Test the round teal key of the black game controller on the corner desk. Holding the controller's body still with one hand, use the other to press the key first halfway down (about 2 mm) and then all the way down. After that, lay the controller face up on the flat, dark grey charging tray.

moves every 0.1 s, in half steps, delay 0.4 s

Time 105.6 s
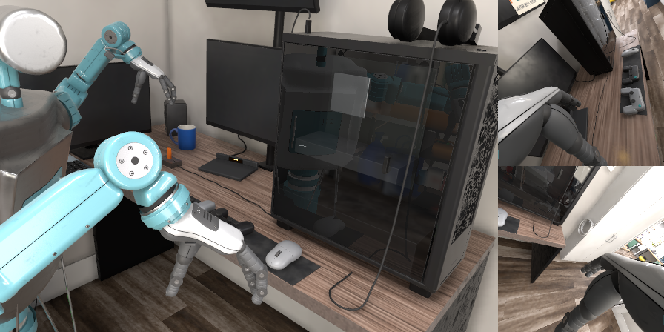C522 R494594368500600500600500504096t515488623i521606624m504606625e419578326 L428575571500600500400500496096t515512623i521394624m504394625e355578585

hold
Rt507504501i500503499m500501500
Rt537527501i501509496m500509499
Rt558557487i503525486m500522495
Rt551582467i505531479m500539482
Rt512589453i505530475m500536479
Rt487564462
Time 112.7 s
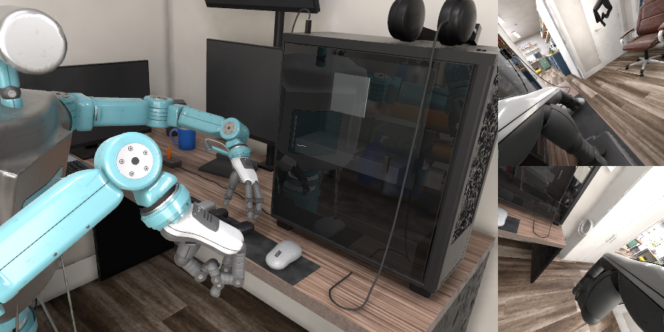C522 R494594368500600500600500504000t521544581i517548624m506544574e419578326 L500629496484595475438510578096t515512623i521394624m504394625e433581564

L506502508504500498500e502490498
hold
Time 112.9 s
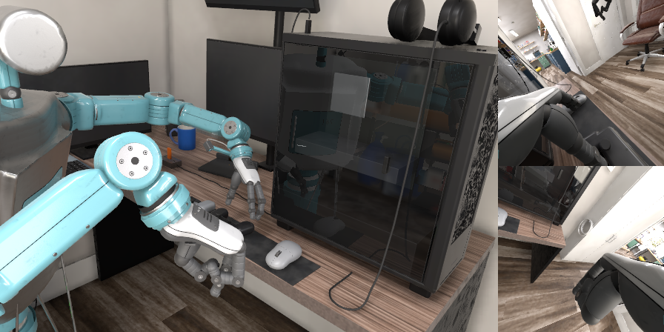C522 R494594368500600500600500504000t521544581i517548624m506544574e419578326 L502629498486597479438508578096t515512623i521394624m504394625e434579564

L500500502502500500500
L500500500
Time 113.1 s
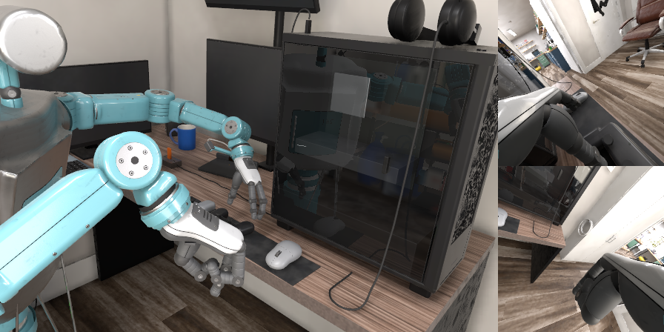C522 R494594368500600500600500504000t521544581i517548624m506544574e419578326 L503629499487598482438506578096t515512623i521394624m504394625e434577563

L500500500
hold
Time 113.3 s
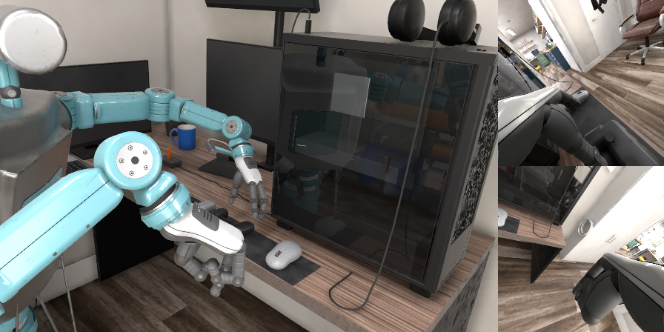C522 R494594368500600500600500504000t521544581i517548624m506544574e419578326 L504630500488598483438506578096t515512623i521394624m504394625e435576563

hold
R497504514502496498500 L504510500t500495501i500505501m500506500
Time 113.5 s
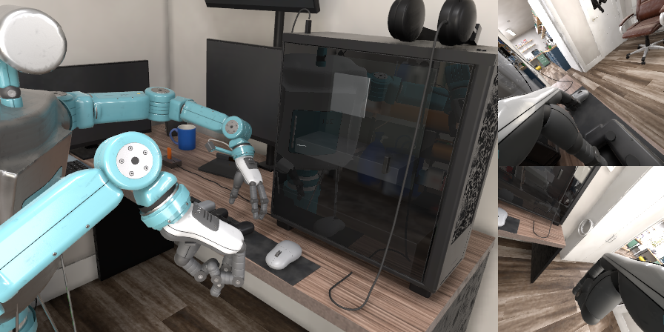C522 R494594368500600500600500504000t521544581i517548624m506544574e419578326 L504630501488598484438505579096t515512623i521394624m504394625e435576563

R492506532502492496500 L506520502t500489501i500511501m500511500
R487512551504488494500 L506530502t500489501i500512501m500512500
R485514565506484494500 L506534502t500491500i500508500m500506500
